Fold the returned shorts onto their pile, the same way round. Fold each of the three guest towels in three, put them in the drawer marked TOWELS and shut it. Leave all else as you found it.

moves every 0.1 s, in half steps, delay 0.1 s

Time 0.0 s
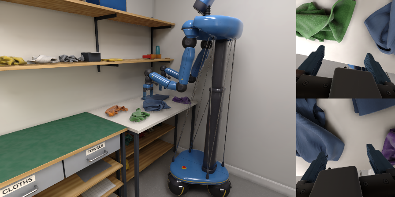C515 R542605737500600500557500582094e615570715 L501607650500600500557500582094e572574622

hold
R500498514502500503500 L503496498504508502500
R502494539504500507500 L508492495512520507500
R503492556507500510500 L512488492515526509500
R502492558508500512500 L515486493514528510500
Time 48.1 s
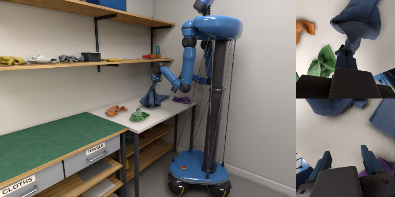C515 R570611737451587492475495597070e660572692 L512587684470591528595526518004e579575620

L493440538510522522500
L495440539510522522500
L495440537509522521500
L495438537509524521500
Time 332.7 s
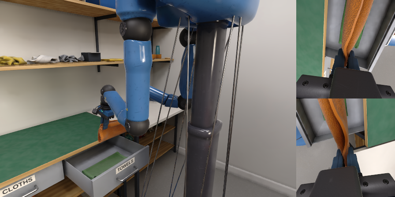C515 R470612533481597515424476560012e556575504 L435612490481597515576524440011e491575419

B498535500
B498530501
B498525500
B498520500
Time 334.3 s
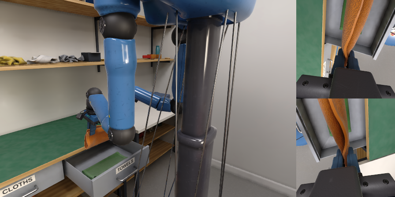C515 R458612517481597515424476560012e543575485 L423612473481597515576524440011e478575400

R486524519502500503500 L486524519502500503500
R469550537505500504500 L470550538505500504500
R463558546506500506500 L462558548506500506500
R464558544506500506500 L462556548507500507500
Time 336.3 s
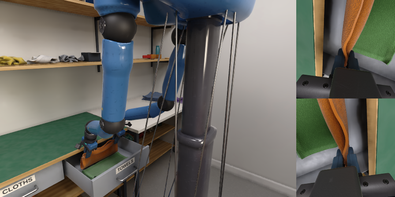C515 R443660534472593523427464558012e527573492 L408660491472593522573536442011e466572417

R525530479499500498500 L526530478
R525530479 L525530479499500498500
R521528481498500497500 L522528483498500497500
R522524483 L522524483498500497500
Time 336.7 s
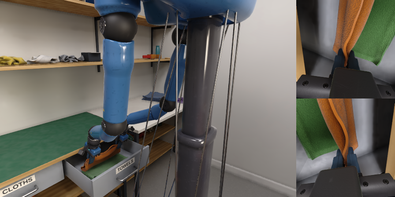C515 R449666529473594522427466559012e529573490 L414666486473594521573534441011e468573415

R522522483496500498500 L522522483498500497500
R522522483496500498500 L521522481498500497500
R522522483498500497500 L521522481498500497500
R522522483498500497500 L522522483498500497500
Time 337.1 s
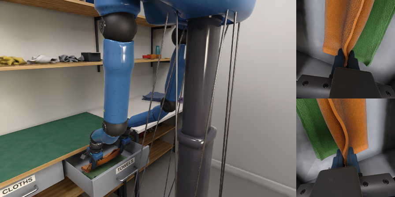C515 R453672526476595519426469560012e531574490 L419672482476595519574531441011e469573414

R522522483498500497500 L521522484498500497500
R520520482497500495500 L521520484497500495500
R512512490 L512512490
hold
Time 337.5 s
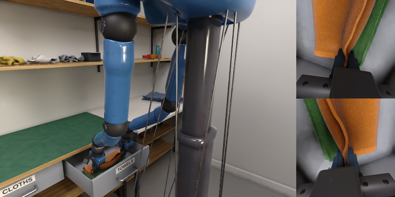C515 R458676522479596518425472560012e532574489 L423676479478596518575528440011e470573413

hold
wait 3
R498498501 L501500502
hold
hold
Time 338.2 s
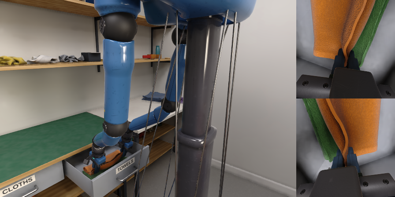C515 R458676522479596518425472560012e532574489 L423677479479596518575528440011e470573413

L500498500
hold
R500500500500500500520 L500500500500500500521
R502502499 L501502497
R503502498499500498500 L502502496499500498500
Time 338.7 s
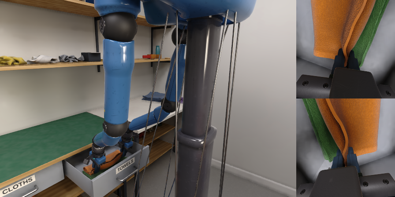C515 R458676522479596518425472560012e532574489 L423677479478596518575528440011e470573413

R505502497 L502502496498500497500
R502502496499500498500 L505502497496500498500
R506502494495500496500 L507502496495500496500
R509498492494500494500 L510500493496500493500
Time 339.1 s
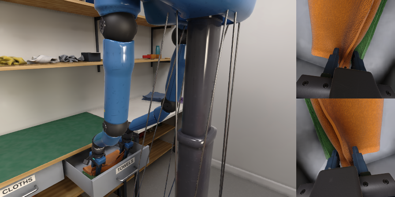C515 R459677522480596517425474560032e532574489 L424677478480597516575526440032e469573413

R516494487495500492500 L516494487495500492500
R522492483492500488500 L521490481492500491500
R526490481491500489500 L525490479491500489500
R524486482492500491500 L524486482492500488500
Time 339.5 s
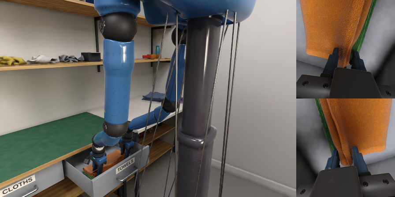C515 R462676519486598512423482562032e533574489 L427676476486598511577518439032e470574412

R514470489494500494500 L512470490496500493500
R503452498497500495500 L502452496498500497500
R501444502 L499444498
R501440502499500498510 L499440498497500499510
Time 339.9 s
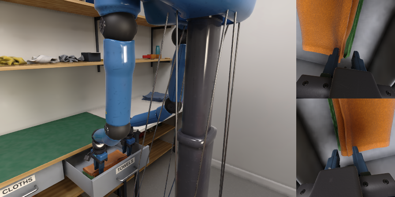C515 R465669517491599507423488562032e537574487 L430670473491599508578512438032e473574408

R501426502500500500500 L499428498498500501500
R501412502502500503500 L498412497501500502500
R504406502 L497406495502500503500
R502406503502500503500 L496406493502500503500
